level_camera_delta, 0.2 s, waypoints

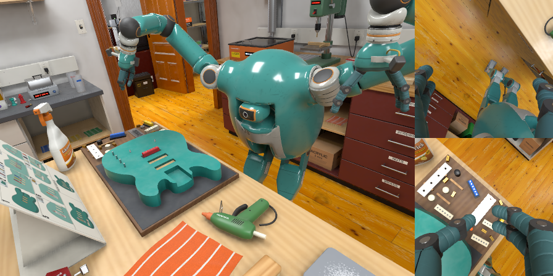R -370 270 1021, -38 90 22, 16 -17 97, 21, tips 0 -19 145, 12 19 147, -12 18 146. L 361 263 570, 0 100 0, -99 0 13, 126, tips 0 75 145, 12 -74 147, -12 -74 147. Base. Camera 1397, -5 48 88, 99 11 0

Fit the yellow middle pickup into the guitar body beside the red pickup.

R496498527497512501501t500500500i500500500m500500500 L500500500500500500500 B500500500
